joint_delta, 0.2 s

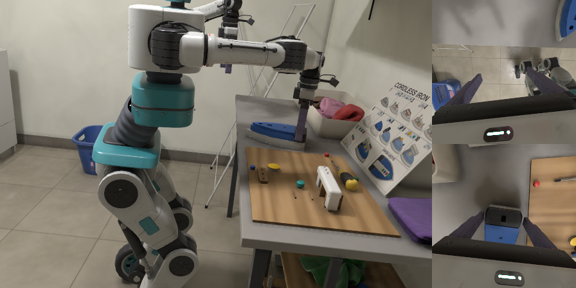R joints 91 1 -98 60 -85 83 -100, 535 16 54, 0 1 -100, -38 -93 -1, 111. L joints 109 85 -82 128 -71 110 -133, 299 356 212, 0 0 -100, 0 -100 0, 128. Torso joints 301. Base. Camera 30 -1151 451, 16 92 -36, 99 -13 10

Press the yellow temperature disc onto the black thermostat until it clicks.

R507501504502504507501500 B500500500
